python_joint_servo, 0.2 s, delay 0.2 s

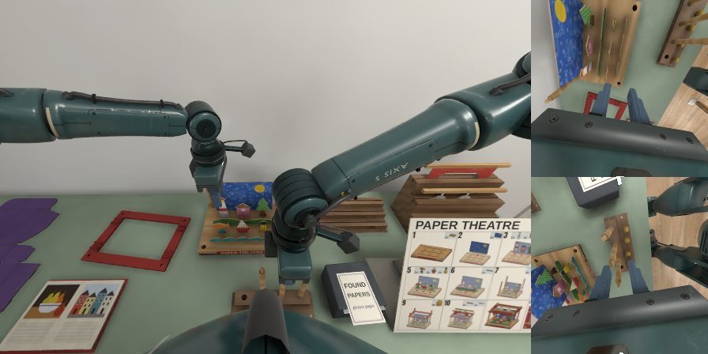R joints 109 19 -114 127 -86 66 12, 295 -43 221, 0 0 -100, -100 -1 0, 30. L joints 104 31 -111 97 101 -75 -27, 470 121 243, 0 0 -100, -100 1 0, 30. Torso joints 470. Base. Head 0 41. Camera 113 0 625, 75 0 -66, 0 -100 0
right.servo_j([1.894, 0.338, -1.992, 2.212, -1.497, 1.144, 0.210])
right.gripper.move(0.030)
left.servo_j([1.821, 0.533, -1.943, 1.697, 1.759, -1.307, -0.479])
left.gripper.move(0.030)
torso.move(0.470)
base.move(0.000, 0.000, 0.000)
head.move(0.001, 0.722)

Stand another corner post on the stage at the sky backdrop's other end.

right.servo_j([1.826, 0.324, -2.048, 2.152, -1.578, 1.111, 0.189])
